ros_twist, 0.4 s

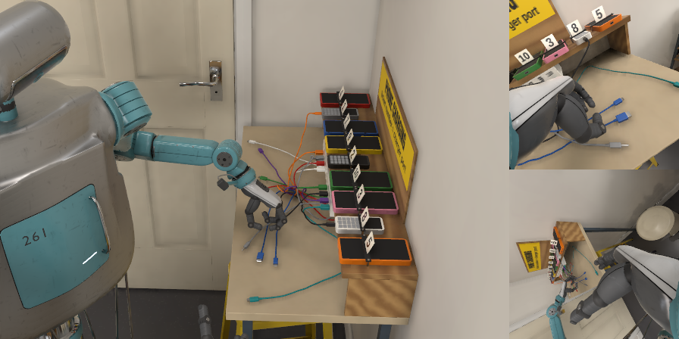R 433 125 201, -59 78 21, 35 48 -80, 96, tips 15 -12 123, 21 106 124, 4 106 125. L 200 516 56, 17 -24 -96, -80 -60 0, 7, tips 18 -31 106, 18 -63 108, 6 -43 74. Base. Camera 986 -414 1072, -55 62 -56, 75 67 0

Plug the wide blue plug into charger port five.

right_twist: {linear: {x: 0.000, y: 0.000, z: 0.000}, angular: {x: 0.00, y: 0.00, z: 0.00}}
right_gripper: {position: 0.096}
right_thumb: {thumb_x: 0.000, thumb_y: 0.000, thumb_z: 0.000}
right_index: {index_x: 0.000, index_y: 0.000, index_z: 0.000}
right_middle: {middle_x: 0.000, middle_y: 0.000, middle_z: 0.000}
left_twist: {linear: {x: -0.011, y: 0.002, z: -0.014}, angular: {x: 0.01, y: 0.00, z: -0.18}}
left_gripper: {position: 0.007}
left_thumb: {thumb_x: 0.000, thumb_y: 0.000, thumb_z: 0.000}
left_index: {index_x: 0.000, index_y: 0.000, index_z: 0.000}
left_middle: {middle_x: 0.000, middle_y: 0.000, middle_z: 0.000}
cmd_vel: {linear: {x: 0.000, y: 0.000}, angular: {z: 0.000}}
